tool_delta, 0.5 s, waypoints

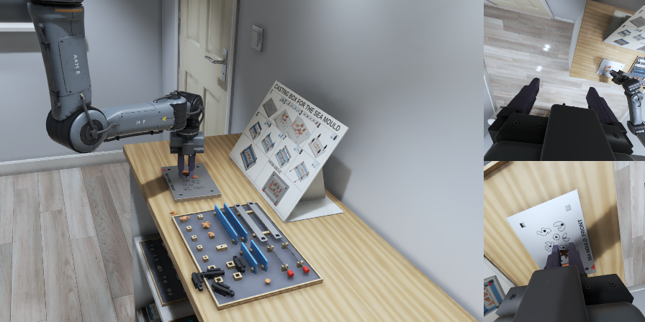R -118 619 1157, 0 100 0, -98 0 -20, 18. L -208 110 1576, 0 100 0, 40 0 -92, 94. Base. Camera 665, 3 44 90, 100 -8 0

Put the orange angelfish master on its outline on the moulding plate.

R500500505500500500498 L500500500
